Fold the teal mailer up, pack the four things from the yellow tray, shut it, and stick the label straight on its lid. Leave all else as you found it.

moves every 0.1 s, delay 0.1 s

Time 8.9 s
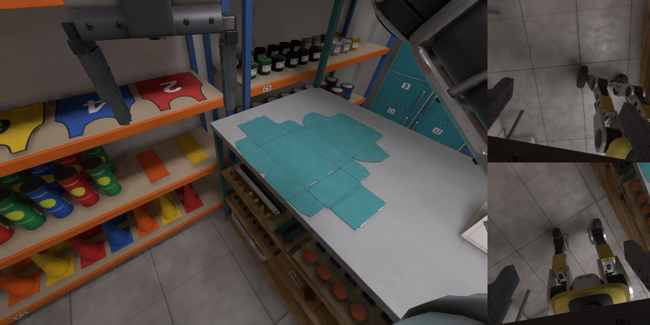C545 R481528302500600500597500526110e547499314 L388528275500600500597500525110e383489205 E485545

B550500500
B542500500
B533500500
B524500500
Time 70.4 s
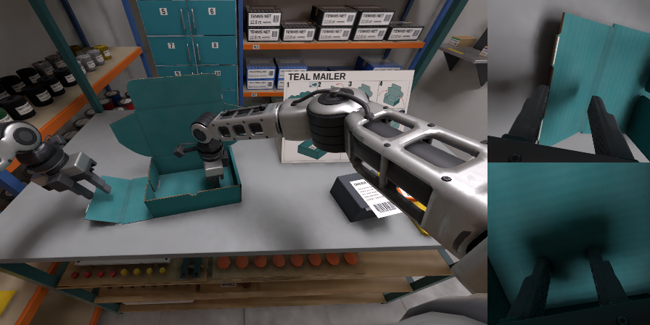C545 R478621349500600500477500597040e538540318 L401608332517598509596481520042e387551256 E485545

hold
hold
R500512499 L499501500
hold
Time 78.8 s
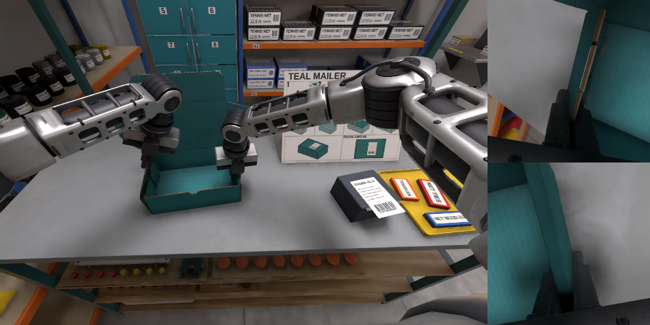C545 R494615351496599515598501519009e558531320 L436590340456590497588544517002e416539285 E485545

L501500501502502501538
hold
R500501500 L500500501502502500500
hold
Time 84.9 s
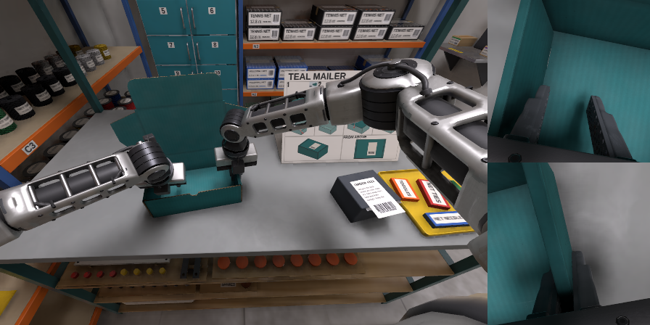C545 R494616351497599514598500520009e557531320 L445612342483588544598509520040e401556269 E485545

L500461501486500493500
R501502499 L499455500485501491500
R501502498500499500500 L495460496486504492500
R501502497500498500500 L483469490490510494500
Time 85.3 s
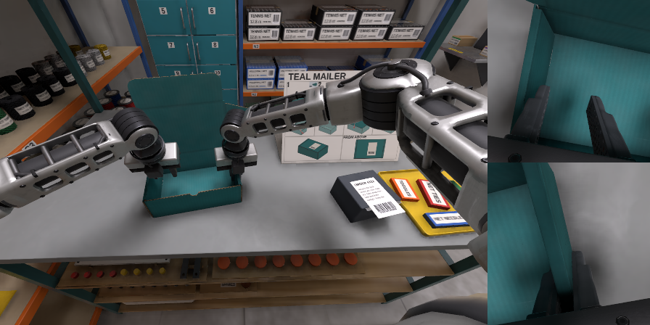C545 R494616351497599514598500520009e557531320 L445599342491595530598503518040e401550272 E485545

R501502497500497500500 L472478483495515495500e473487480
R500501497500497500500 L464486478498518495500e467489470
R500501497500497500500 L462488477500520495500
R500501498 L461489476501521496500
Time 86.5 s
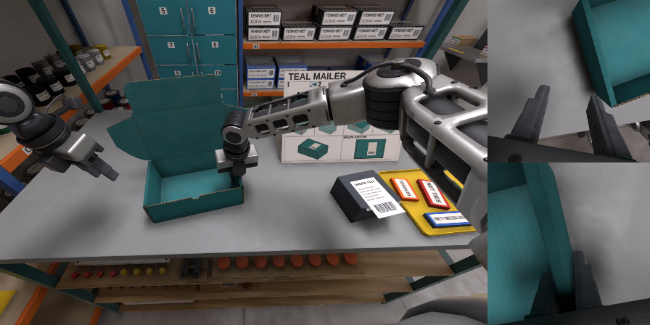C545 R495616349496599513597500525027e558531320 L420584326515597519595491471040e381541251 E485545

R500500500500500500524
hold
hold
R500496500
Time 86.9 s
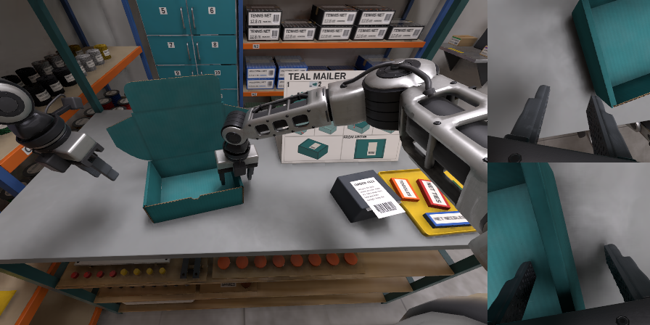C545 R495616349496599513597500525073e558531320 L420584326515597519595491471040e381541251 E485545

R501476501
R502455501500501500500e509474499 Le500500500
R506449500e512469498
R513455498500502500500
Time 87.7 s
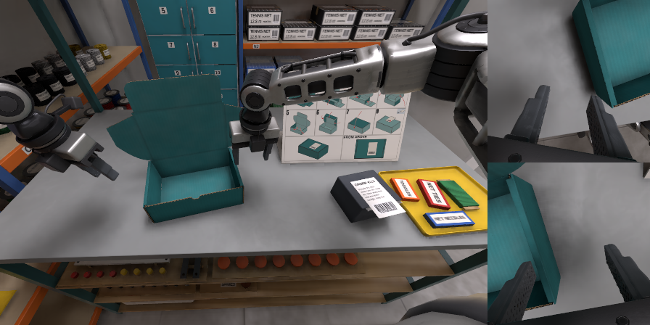C545 R509593348497599516598500520073e576518316 L420583326515597519595491471040e381541251 E485545

R567501491502507500500
R567501492502507500500
R567501492502506499500
R567500491502506499500
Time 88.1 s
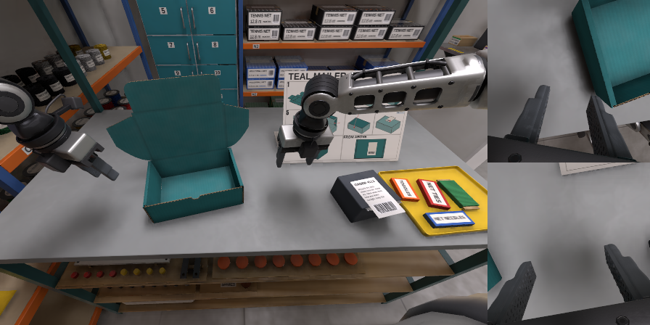C545 R539593344498598520600500509073e601518302 L420584326515597519595491471040e381541251 E485545

R567500491503507499500
R567501491503507499500
R567500491502507500500
R567500492502507500500
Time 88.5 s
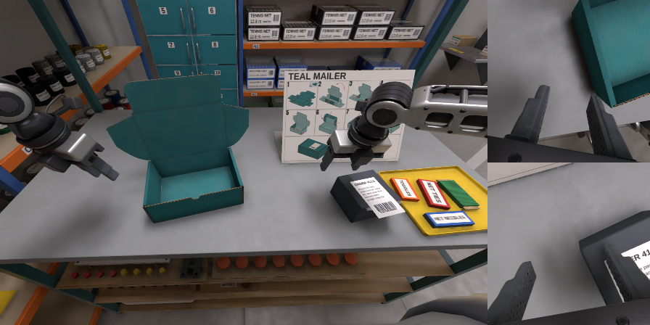C545 R568593340501597524600499500073e620525280 L420584326515597519595491471040e381541251 E485545

R567500492503507499500
R567501491503507499500e509520452
R566501491503506499500
R565503492502506500500
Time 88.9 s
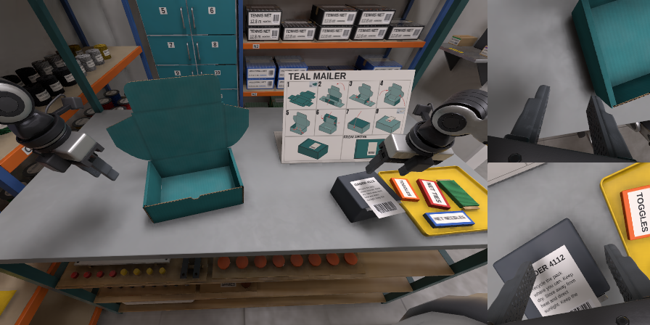C545 R597593336504596528599499489073e627533256 L420584326515597519595491471040e381541251 E485545

R565509491502507500500
R565515491503507499500e499509478
R563521492503506499500e499508485
R557523493502506500500e499505493
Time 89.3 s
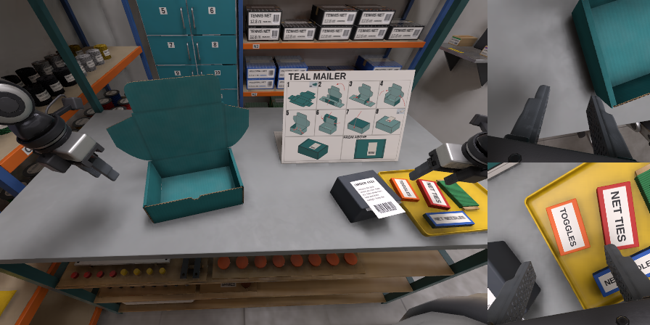C545 R626597332507595531598500480073e627538243 L420584326515597519595491471040e381541251 E485545

R535516495e499503497
R512505499501501499500
hold
hold
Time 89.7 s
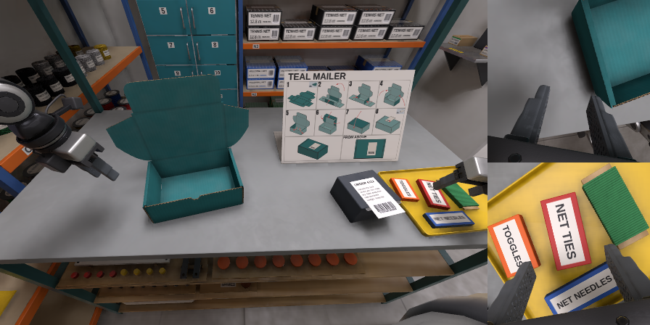C545 R642603330508594533597500475073e627539242 L420584326515597519595491471040e381541251 E485545

hold
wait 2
R499500501
hold
hold
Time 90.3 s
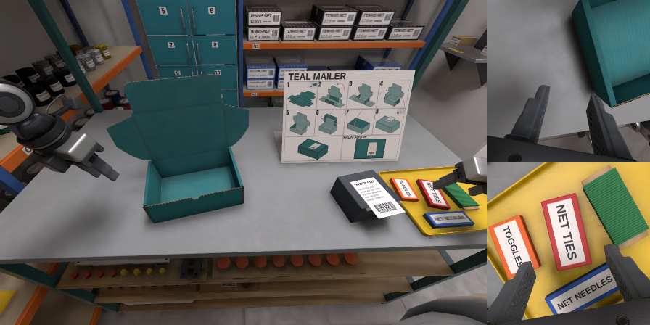C545 R641603330509594533597500475073e627539242 L420584326515597519595491471040e381541251 E485545

hold
R502516512
R505532523500499500500
R505535520e500485535
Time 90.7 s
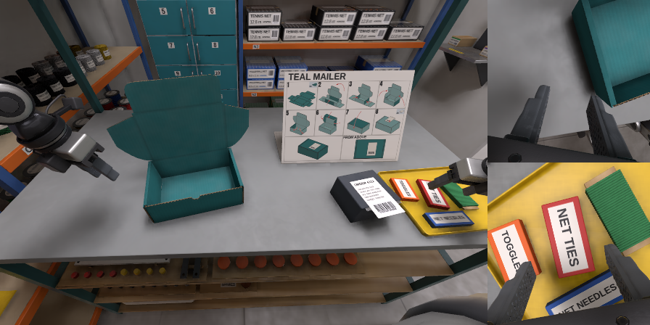C545 R642608334509594533597500475073e627539245 L420584326515597519595491471040e381541252 E485545

R503530509e499484527
R501518501e499490514
R500507500
hold
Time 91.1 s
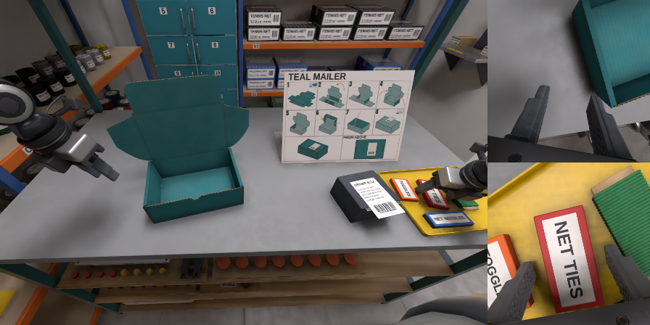C545 R643619337509594533597500476073e627533257 L420584326515597519595491471040e381541251 E485545

hold
hold
hold
R500500499
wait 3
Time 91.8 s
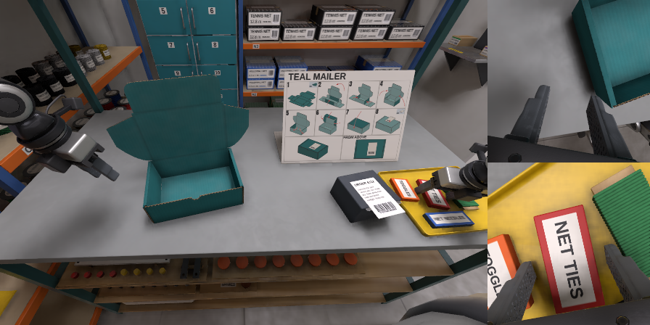C545 R643619337509594533597500476073e627533257 L420584326515597519595491471040e381541251 E485545

R500500500500500500460
R500500500500500500460
R501500500500500500460
R500500500500500500490
R497490500500500500490
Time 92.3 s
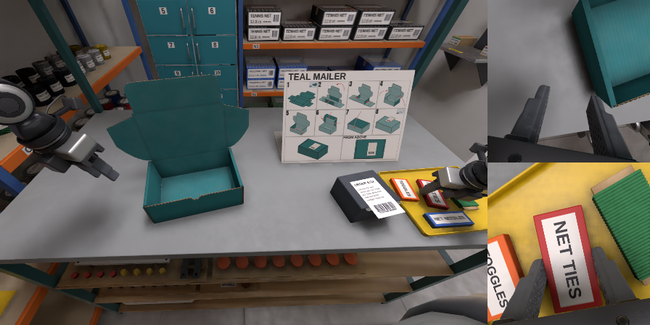C545 R643619337509594533597500476048e627533256 L420584326515597519595491471040e381541251 E485545

R493472500500499500490e502499485
R479462500500498500500e502499482
R459465500500497500500
R446469501500496500500
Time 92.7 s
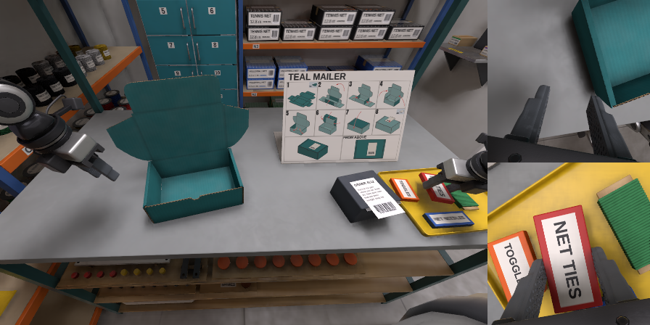C545 R639609337508594533597500477048e627533251 L420584326515597519595491471040e381541251 E485545

R441471501500496500500
R439474501500496501500
R438478502500495501500
R437484502499495500500e498498521
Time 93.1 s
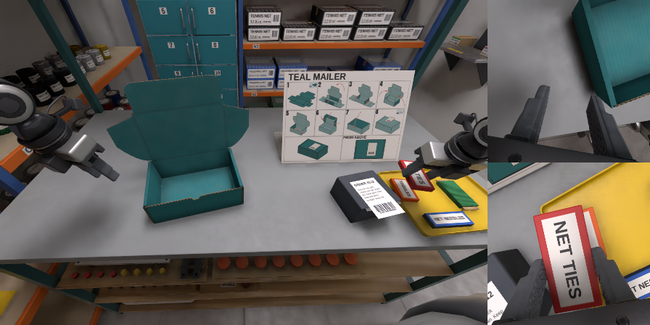C545 R614596338506594534598500483048e628532250 L420584326515597519595491471040e381541251 E485545

R435491501499495500500
R434495501500495501500
R434499501500495501500
R434500501500495500500
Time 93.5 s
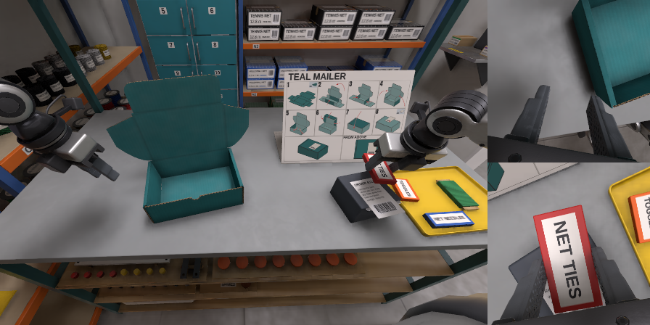C545 R586591338504594534599500490048e626530262 L420584326515597519595491471040e381541251 E485545

R434500501500495500500
R433500501500495501500
R434500501500495501500e466489553
R434500500500495501500e460488551
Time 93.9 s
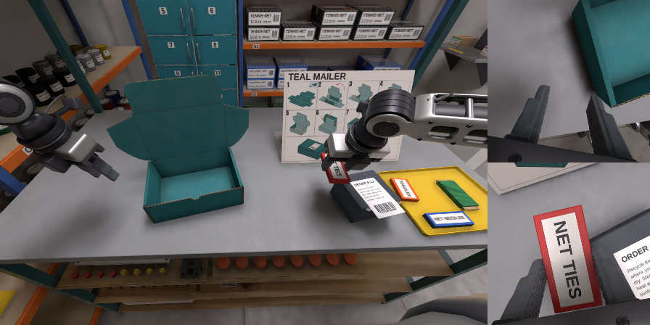C545 R557591339501594534600500497048e617526284 L420584326515597519595491471040e381541251 E485545

R434499501500495501500
R434499501500494500500
R433500500500494500500
R433500500500495501500e441499533
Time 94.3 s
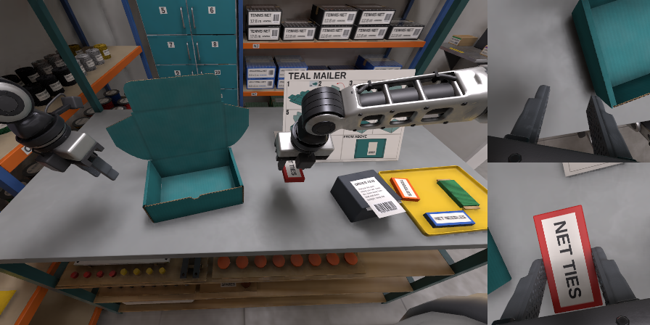C545 R528590339499594534600500505048e597521305 L420583326515597519595491471040e381541251 E485545

R434500500500495501500e441498526
R434500500500495501500e439501520
R434499501501495501500e440503514
R434499501501495500500e439502508
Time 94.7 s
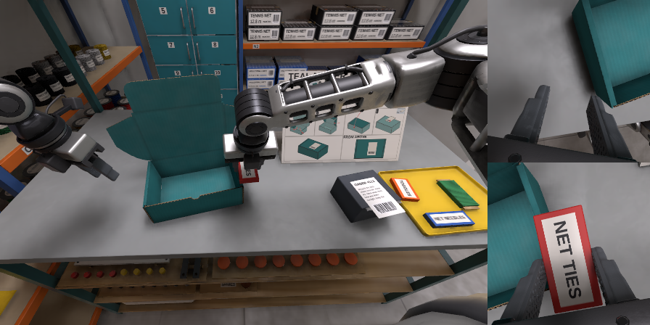C545 R499591339496594533599500512048e571521318 L420584326515597519595491471040e381541251 E485545

R434500501500495500500e439506503
R435500501500495501500e442507498
R437502501501495501500e442506492
R447512501501495500500
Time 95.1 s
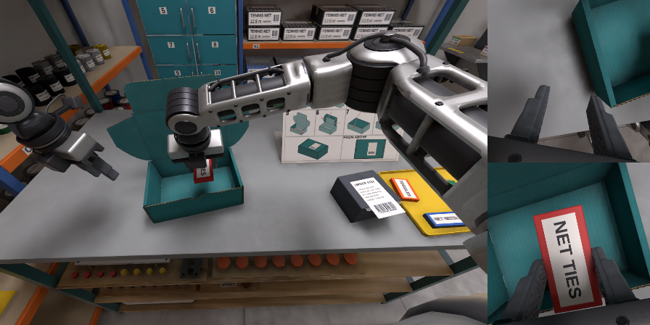C545 R470592340494594533598500519048e544524319 L420584326515597519595491471040e381541251 E485545

R465527501
R482542501500498501500
R494554501
R500551502e493527494
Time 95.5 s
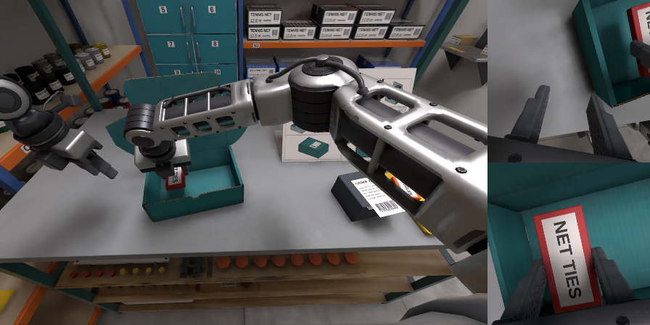C545 R453601339492594533597500524048e527531315 L420582326515597519595491471040e381541251 E485545

R502537502
R502520501
hold
hold
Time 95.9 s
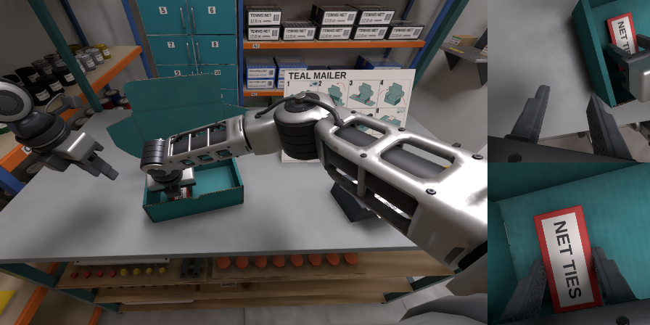C545 R453618340492594533597500524048e524541313 L420583326515597519595491471040e381541251 E485545

R501500501
hold
hold
R500500500500500500529
hold
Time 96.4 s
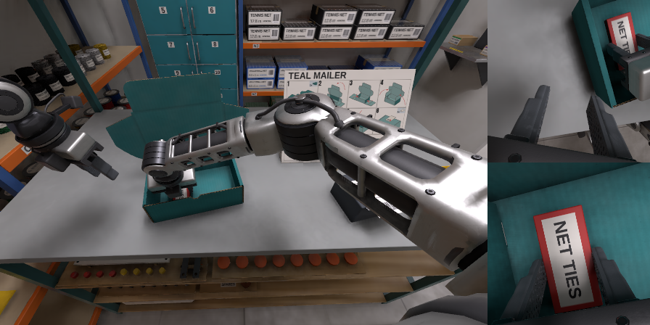C545 R453618340492594533597500524048e525541313 L420583326515597519595491471040e381541251 E485545

hold
hold
R500496500
R500472500
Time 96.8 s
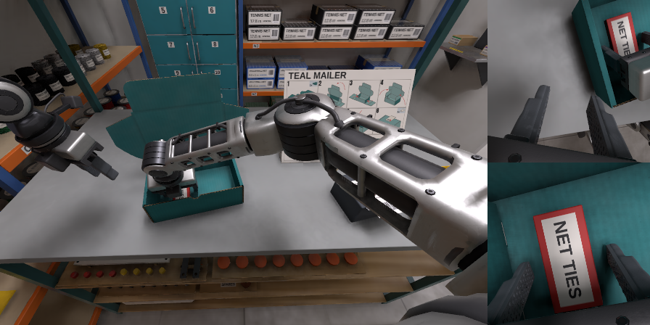C545 R453618340492594533597500524077e525541313 L420583326515597519595491471040e381541251 E485545

R501446500
R508441500e515464509
R519451499e524467510
R539470499500501500500e539476511
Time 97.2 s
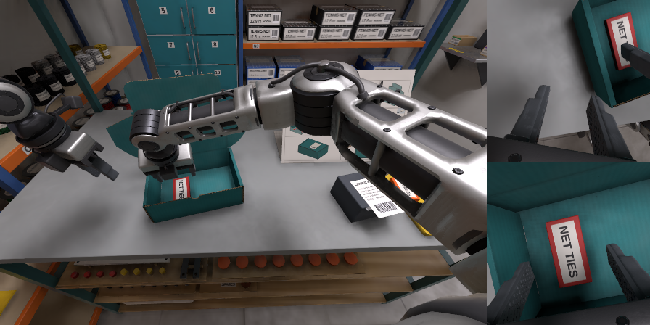C545 R456598340491594533597500524077e529531316 L420584326515597519595491471040e381541251 E485545

R556488498500502500500
R566498498500503499500
R569500498
R569501497499502500500e567493495
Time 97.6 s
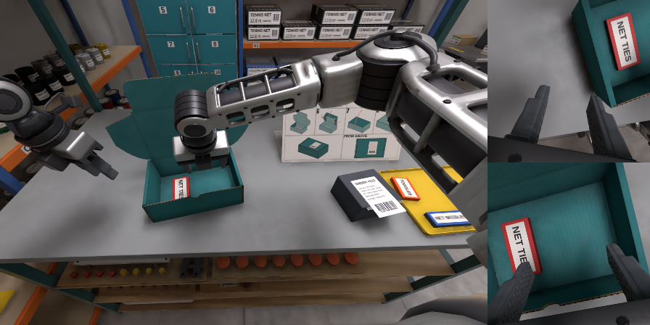C545 R480591339492594534598500522077e550523320 L420583326515597519595491471040e381541251 E485545

R569501497499502500500e564494489
R569501497499502499500e566496482
R569502497500502499500e565499475
R569502497500503499500e564503468
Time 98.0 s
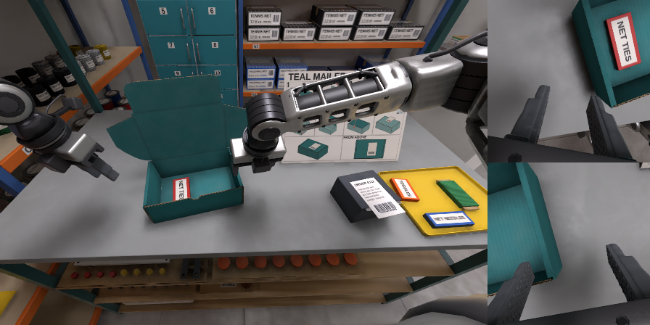C545 R509592337493594534598501519077e579521315 L420583326515597519595491471040e381541251 E485545

R569501497e561501461
R570502496499502499500
R569501497499502500500
R568501497500502500500
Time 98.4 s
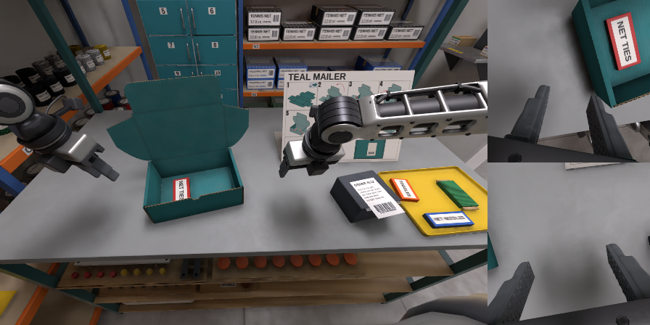C545 R540593336494594534599500516077e606523298 L420584326515597519595491471040e381541251 E485545

R568500497500503499500
R568500497
R568500497500502499500
R568500497500502500500e514514444
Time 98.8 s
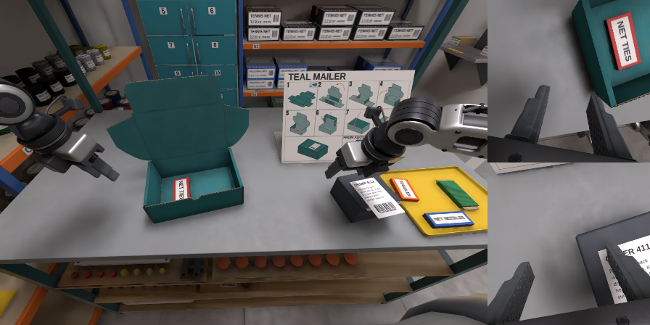C545 R569593335495594534599500513077e623528272 L420584326515597519595491471040e381541251 E485545

R569500497500502500500
R568501497500502499500
R568501497499502499500e502507467
R568500497499502499500e500506476
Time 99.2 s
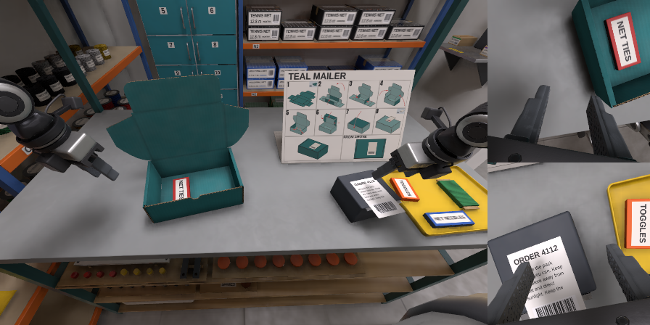C545 R599592333496594534599500510077e628532250 L420583326515597519595491471040e381541251 E485545

R568500497500502499500e499506483
R567501497500502500500e499505489
R566504497500502500500
R565509498500502499500
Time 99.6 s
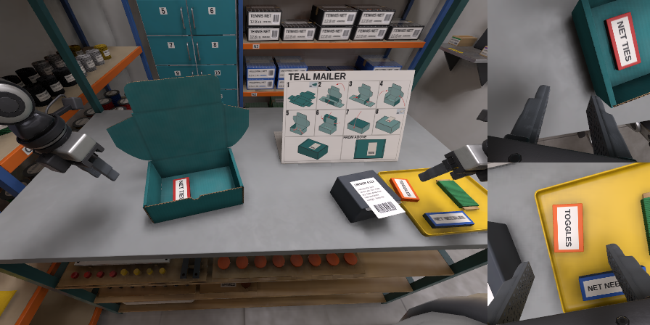C545 R629593332497594534600501507077e627535242 L420584326515597519595491471040e381541251 E485545

R565515498500502499500
R563522498e500500519
R557524498500502499500e499502524
R536516499
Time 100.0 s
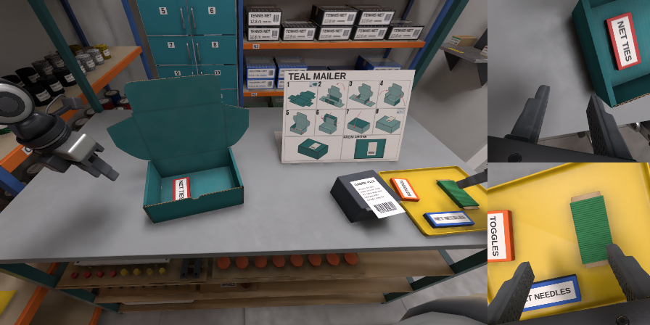C545 R656600330497594534600501505077e628535246 L420583326515597519595491471040e381541251 E485545

hold
hold
hold
hold
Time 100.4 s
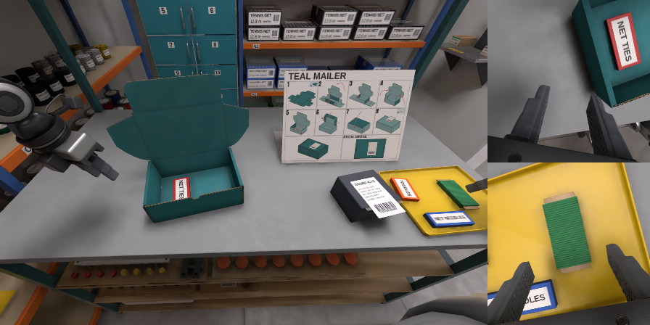C545 R662603330499594534600500504077e627535251 L420583326515597519595491471040e381541251 E485545

hold
R499517511
R497533520500499500500e495489537
R498536517e493486542
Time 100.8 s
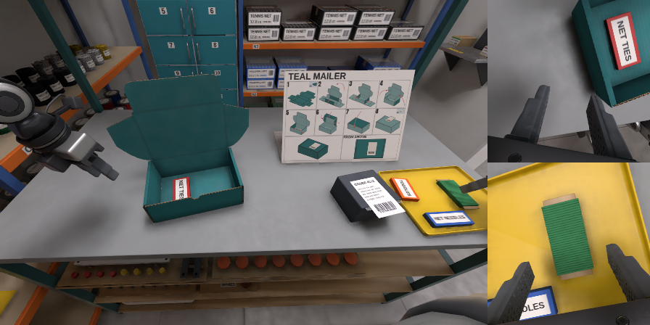C545 R662608334498594534600500504077e627534254 L420583326515597519595491471040e381541252 E485545

R501530507e492491534
R502518501e494497520
Re498499507
hold
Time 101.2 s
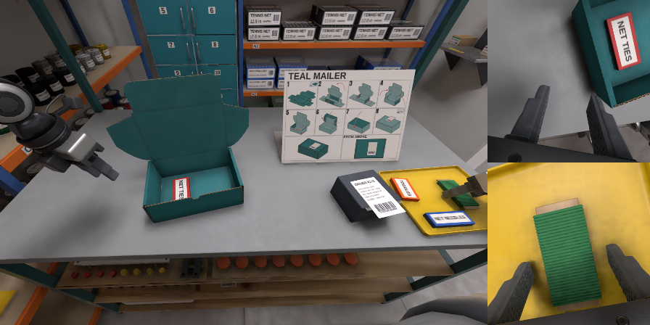C545 R662618336499594534600500504077e624530269 L420583326515597519595491471040e381541251 E485545

hold
R499500500500500500460
R499500500500500500460
R500500500500500500460
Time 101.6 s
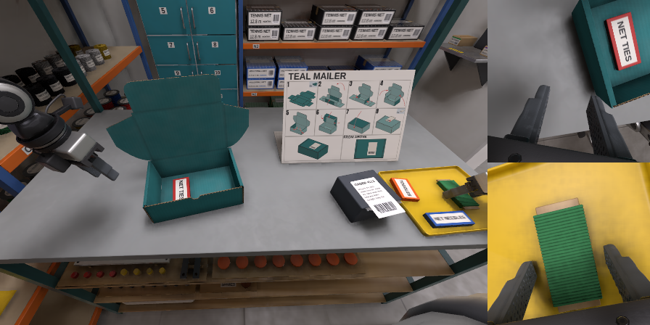C545 R662618336499594534600500504056e624530269 L420584326515597519595491471040e381541251 E485545

R500500500500500500490
R499498500500500500490
R495488500500500501490
R492475500e508501474
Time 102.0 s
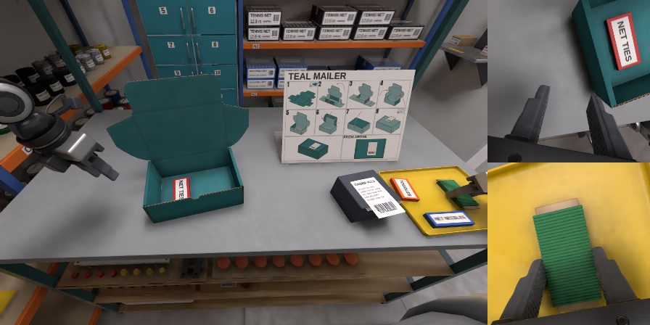C545 R661618336498594534600500504049e624530268 L420584326515597519595491471040e381541251 E485545

R484470500500500500500e508501472
R463474501500499499500e506501467
R444477504500498499500e504501469
R437477504500498500500e502501478
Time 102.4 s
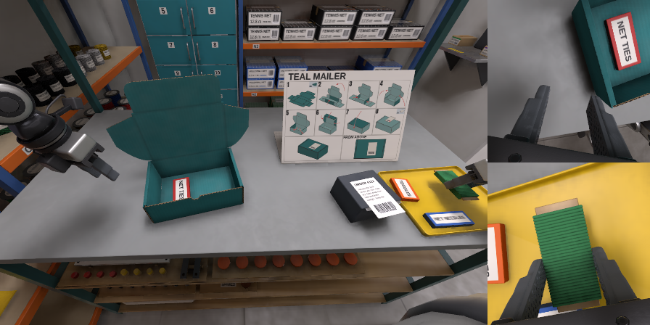C545 R649606337498594534600500505049e627531255 L420584326515597519595491471040e381541251 E485545

R435478504500498501500
R434479504500497501500
R434481503
R433483504500498500500
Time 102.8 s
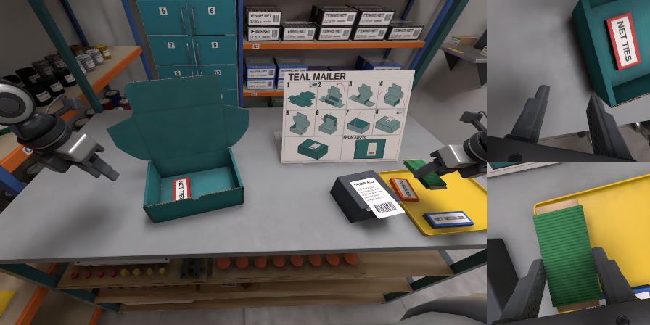C545 R621597339498594534600500508049e628531249 L420584326515597519595491471040e381541251 E485545

R433486504500497500500
R433491503
R432496503500498501500
R431499504500498501500
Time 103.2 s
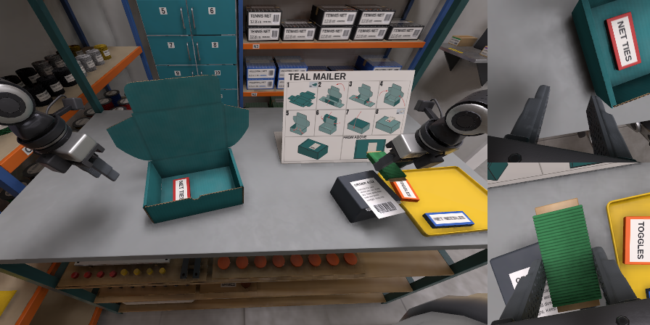C545 R592591340497594534599499511049e627529256 L420584326515597519595491471040e381541251 E485545

R432500504500498501500
R432500504500497501500
R432500503e475494553 Le500501500
R432500503500498500500e468492555
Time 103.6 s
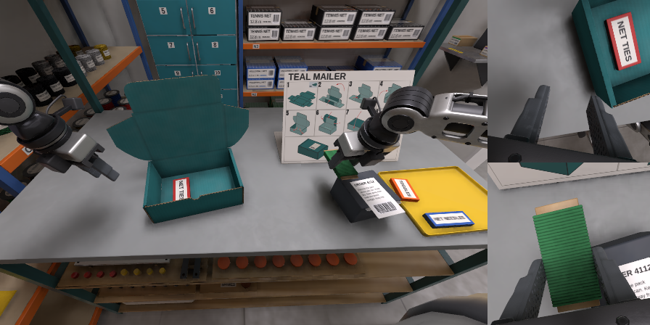C545 R562591342495594534599500515049e622528276 L420584326515597519595491471040e381541251 E485545

R432499504500498500500e461492554
R431500503500498501500
R432499504500498501500
R432499503500497501500
